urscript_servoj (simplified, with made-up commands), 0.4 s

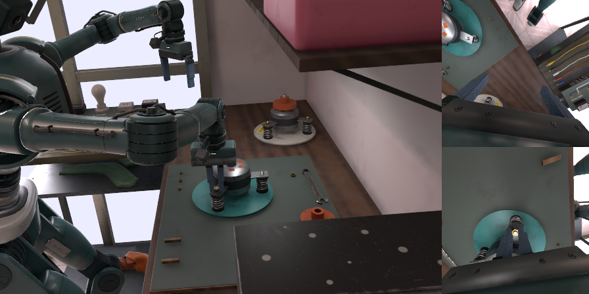R joints 89 35 -102 95 -92 78 168, 481 -148 892, 0 0 -100, -95 32 -1, 13. L joints 103 43 -86 95 -80 102 -100, 474 204 1082, 0 0 -100, -45 89 0, 110. Torso joints 398. Base. Camera 258 -1051 1455, 23 87 -44, 96 -29 -6
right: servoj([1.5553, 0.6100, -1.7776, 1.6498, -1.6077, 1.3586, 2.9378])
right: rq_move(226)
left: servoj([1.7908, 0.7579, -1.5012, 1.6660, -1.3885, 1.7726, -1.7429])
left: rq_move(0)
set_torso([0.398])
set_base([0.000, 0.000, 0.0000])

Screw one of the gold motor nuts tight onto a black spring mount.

right: servoj([1.5562, 0.6144, -1.7758, 1.6550, -1.6081, 1.3595, 2.8832])
right: rq_move(191)
left: servoj([1.7915, 0.7579, -1.5010, 1.6674, -1.3883, 1.7726, -1.7418])
set_base([0.000, 0.000, -0.0004])
